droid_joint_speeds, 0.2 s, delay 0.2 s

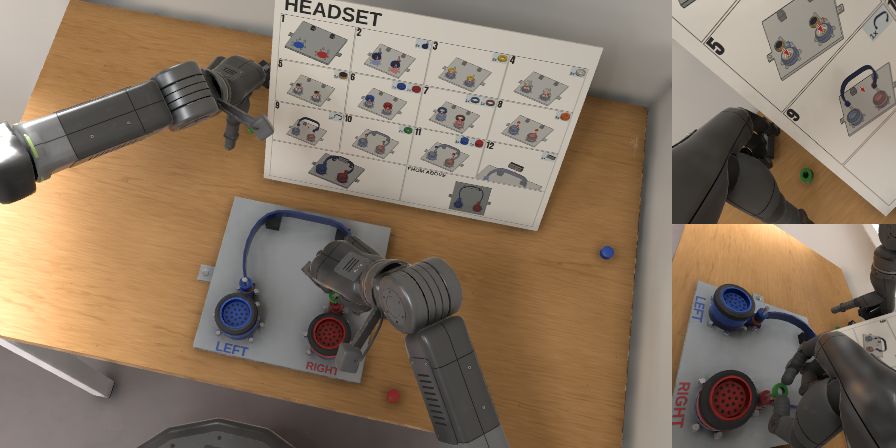R joints 18 35 -23 113 58 -78 -27, 398 -156 70, 0 0 -100, 47 88 0, 5, tips 17 32 107, 19 59 108, 7 45 65, -10 42 57, -22 41 52. L joints 76 9 -98 50 59 -41 42, 657 34 47, 0 0 -100, -97 26 0, 71, tips 15 12 123, 15 -105 124, 6 -43 74, -10 -40 66, -22 -39 59. Torso joints 302. Base. Camera 116 -204 1083, 35 6 -93, 21 -98 1

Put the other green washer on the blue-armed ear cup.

[0.00, 0.00, 0.00, 0.00, 0.00, 0.00, 0.00, 1.00, 0.000, 0.000, 0.000, 0.000, 0.000, 0.000, 0.000, 0.000, 0.000, 0.000, 0.000, 0.000, 0.000, 0.000, 0.000, -0.05, -0.04, 0.01, -0.09, 0.00, 0.05, -0.04, 0.54, 0.002, -0.033, -0.020, 0.000, 0.045, -0.045, 0.000, 0.000, 0.000, 0.000, 0.000, 0.000, 0.000, 0.000, 0.000, 0.000, 0.000, 0.000, 0.00]
